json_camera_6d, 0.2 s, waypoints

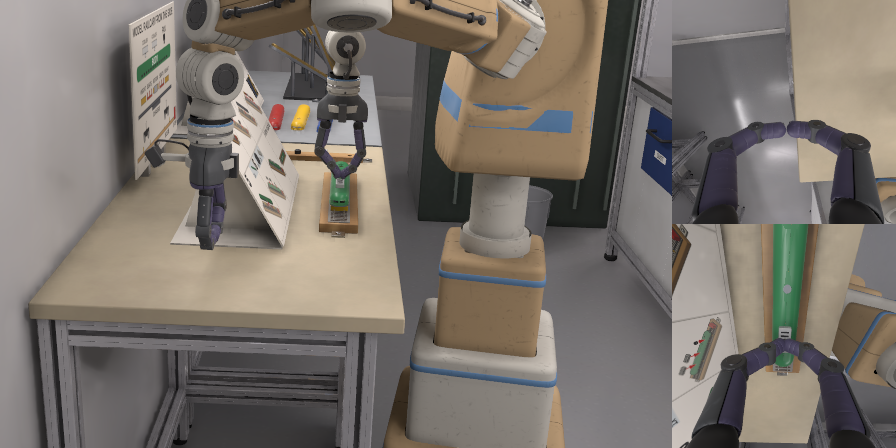R 8 -98 1625, -4 94 34, 100 4 0, 0, tips 0 -5 144, 0 6 145. L -170 32 1189, -4 94 34, 7 -34 94, 0, tips 0 11 128, 0 -6 127. Base. Camera 548, 4 -94 -34
{"right": {"position": [0.008, -0.098, 1.625], "rotation": [0.012, -0.340, 0.940, 0.999, 0.039, 0.001], "gripper": 0.000, "thumb": [0.000, -0.005, 0.144], "index": [0.000, 0.006, 0.145]}, "left": {"position": [-0.170, 0.032, 1.189], "rotation": [-0.997, -0.062, 0.052, 0.070, -0.336, 0.939], "gripper": 0.000, "thumb": [0.000, 0.011, 0.128], "index": [0.000, -0.006, 0.127]}, "base": [0.000, 0.000, 0.000]}

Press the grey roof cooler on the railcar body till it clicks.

{"right": {"position": [0.008, -0.120, 1.628], "rotation": [0.012, -0.340, 0.940, 0.999, 0.039, 0.001], "gripper": 0.026, "thumb": [0.000, -0.022, 0.146], "index": [0.000, 0.022, 0.147]}, "left": {"position": [-0.169, 0.030, 1.189], "rotation": [-0.997, -0.062, 0.052, 0.070, -0.337, 0.939], "gripper": 0.000, "thumb": [0.000, 0.008, 0.126], "index": [0.000, -0.001, 0.124]}, "base": [0.000, 0.000, 0.000]}
